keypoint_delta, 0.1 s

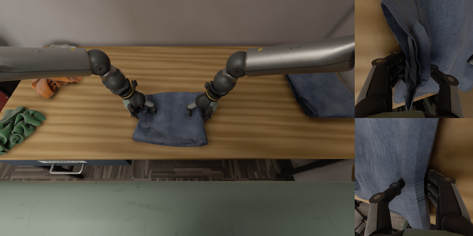R 85 625 372, -32 95 -1, 95 32 -1, 29, tips 0 -28 145, 23 19 147, 0 18 147, -23 20 147. L -142 624 382, 33 95 0, 95 -33 -1, 29, tips 0 29 145, 23 -20 147, 0 -17 147, -23 -19 147. Base. Head 0 60. Camera 1428, 0 87 49, 100 0 0

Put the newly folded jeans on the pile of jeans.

R498502500513504499485494500t500501499i500493499m500498499r500498499 L502502500484505499516494499t500499500i500507499m500507499r500505500 B500500500
